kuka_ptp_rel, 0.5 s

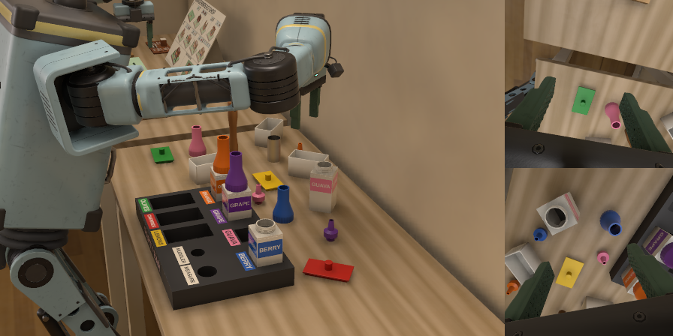R joints 115 40 -91 91 -83 94 111, 522 -225 252, -1 0 -100, -87 -50 1, 80. L joints 102 85 -66 119 99 -108 -64, 349 435 293, 0 0 -100, 99 -17 0, 71. Torso joints 476. Base. Camera -287 -1472 829, 43 80 -43, 88 -48 -1

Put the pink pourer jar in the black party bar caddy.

R: PTP_REL {A1 -8.67, A2 -6.21, A3 -2.07, A4 -14.40, A5 -5.26, A6 -7.93, A7 -19.02}
L: PTP_REL {A1 -0.05, A2 0.07, A3 -0.03, A4 0.10, A5 0.01, A6 0.05, A7 0.03}
